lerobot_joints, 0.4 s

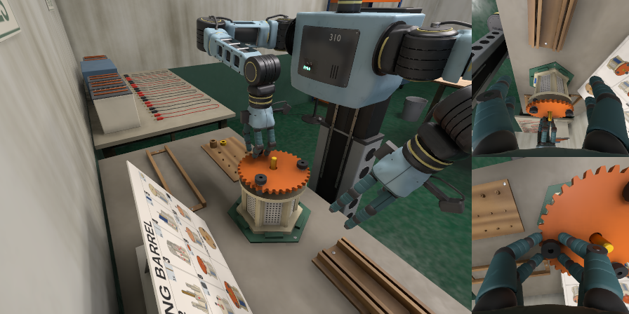R joints 94 13 -100 107 -89 80 -167, 356 31 186, 0 0 -100, 16 99 0, 22, tips 19 -19 131, 19 19 131, -19 19 131, -19 -19 131. L joints 84 109 -91 130 -71 71 27, 319 330 215, 7 -42 -91, 98 17 0, 112, tips 19 66 131, 19 -66 131, -19 -66 131, -19 66 131. Torso joints 736. Base. Camera 704 511 538, -42 -73 -54, -86 50 -1
{"right_j1.pos": 93.8, "right_j2.pos": 13.1, "right_j3.pos": -99.8, "right_j4.pos": 107.0, "right_j5.pos": -89.4, "right_j6.pos": 80.4, "right_j7.pos": -167.3, "right_grip.pos": 20, "right_thumb_x.pos": 18.8, "right_thumb_y.pos": -19.3, "right_thumb_z.pos": 131.3, "right_index_x.pos": 18.6, "right_index_y.pos": 19.1, "right_index_z.pos": 131.4, "right_middle_x.pos": -18.6, "right_middle_y.pos": 19.1, "right_middle_z.pos": 130.8, "right_ring_x.pos": -18.6, "right_ring_y.pos": -19.2, "right_ring_z.pos": 131.0, "left_j1.pos": 84.4, "left_j2.pos": 108.9, "left_j3.pos": -91.2, "left_j4.pos": 130.2, "left_j5.pos": -70.6, "left_j6.pos": 71.5, "left_j7.pos": 26.6, "left_grip.pos": 100, "left_thumb_x.pos": 18.7, "left_thumb_y.pos": 66.3, "left_thumb_z.pos": 131.1, "left_index_x.pos": 18.6, "left_index_y.pos": -66.1, "left_index_z.pos": 130.9, "left_middle_x.pos": -18.6, "left_middle_y.pos": -66.2, "left_middle_z.pos": 131.3, "left_ring_x.pos": -18.6, "left_ring_y.pos": 66.4, "left_ring_z.pos": 131.0, "t1.pos": 735.9, "forward.pos": 0.0, "left.pos": 0.0, "turn_left.pos": 0.0}

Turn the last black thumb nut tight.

{"right_j1.pos": 93.8, "right_j2.pos": 13.2, "right_j3.pos": -99.7, "right_j4.pos": 107.1, "right_j5.pos": -89.3, "right_j6.pos": 80.5, "right_j7.pos": -169.9, "right_grip.pos": 18, "right_thumb_x.pos": 18.9, "right_thumb_y.pos": -16.2, "right_thumb_z.pos": 131.3, "right_index_x.pos": 18.6, "right_index_y.pos": 16.1, "right_index_z.pos": 131.4, "right_middle_x.pos": -18.6, "right_middle_y.pos": 17.0, "right_middle_z.pos": 130.8, "right_ring_x.pos": -18.6, "right_ring_y.pos": -16.7, "right_ring_z.pos": 131.0, "left_j1.pos": 84.4, "left_j2.pos": 108.8, "left_j3.pos": -91.2, "left_j4.pos": 130.2, "left_j5.pos": -70.6, "left_j6.pos": 71.5, "left_j7.pos": 26.6, "left_grip.pos": 100, "left_thumb_x.pos": 18.7, "left_thumb_y.pos": 65.7, "left_thumb_z.pos": 131.0, "left_index_x.pos": 18.6, "left_index_y.pos": -66.2, "left_index_z.pos": 130.9, "left_middle_x.pos": -18.6, "left_middle_y.pos": -66.3, "left_middle_z.pos": 131.5, "left_ring_x.pos": -18.6, "left_ring_y.pos": 66.3, "left_ring_z.pos": 131.1, "t1.pos": 735.9, "forward.pos": 0.0, "left.pos": -0.1, "turn_left.pos": 0.0}
